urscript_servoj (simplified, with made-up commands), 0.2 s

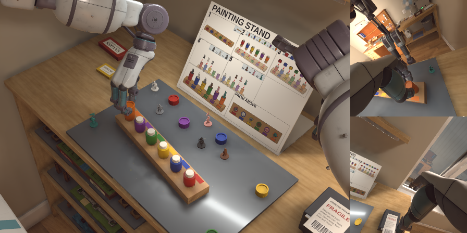R joints 105 55 -91 115 54 -74 72, 704 -207 401, 12 1 -99, 99 -10 12, 119, tips 21 -14 152, 30 130 154, 6 130 155. L joints 88 52 -102 81 116 -92 -131, 584 359 100, 0 -1 -100, 92 40 0, 21, tips 23 -37 152, 34 -77 154, 8 -80 154. Torso joints 561. Camera 55 -473 997, 46 55 -70, 76 -64 0
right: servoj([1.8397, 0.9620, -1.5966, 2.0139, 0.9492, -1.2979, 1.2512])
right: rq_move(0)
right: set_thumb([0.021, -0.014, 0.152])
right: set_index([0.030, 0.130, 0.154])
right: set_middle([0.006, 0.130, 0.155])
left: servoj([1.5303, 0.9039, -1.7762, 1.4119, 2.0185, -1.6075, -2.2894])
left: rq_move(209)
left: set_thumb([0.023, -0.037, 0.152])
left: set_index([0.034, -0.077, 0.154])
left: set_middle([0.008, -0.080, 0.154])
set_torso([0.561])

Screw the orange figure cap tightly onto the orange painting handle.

right: servoj([1.8424, 0.9623, -1.5950, 2.0148, 0.9499, -1.2994, 1.2510])
left: servoj([1.5319, 0.9059, -1.7728, 1.4162, 2.0173, -1.6112, -2.2853])
left: rq_move(236)
left: set_thumb([0.023, -0.038, 0.152])
left: set_middle([0.008, -0.079, 0.154])
